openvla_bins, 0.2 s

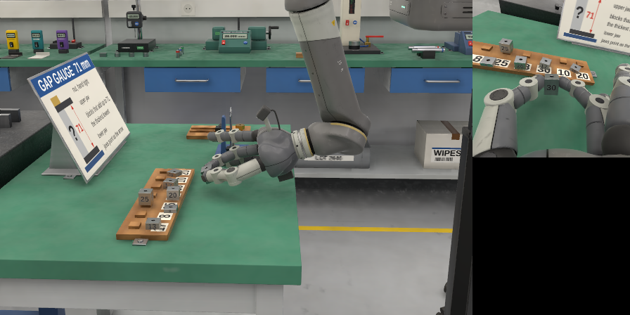R -46 25 1267, -94 28 19, 5 -43 90, 19, tips 0 -22 176, 30 108 170, 0 20 178, -30 99 175. Base. Camera 1298, -1 -95 -30

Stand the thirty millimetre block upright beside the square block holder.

131 138 130 129 127 131 7 128 128 128 128 128 128 128 128 128 128 128 128 128 128 128
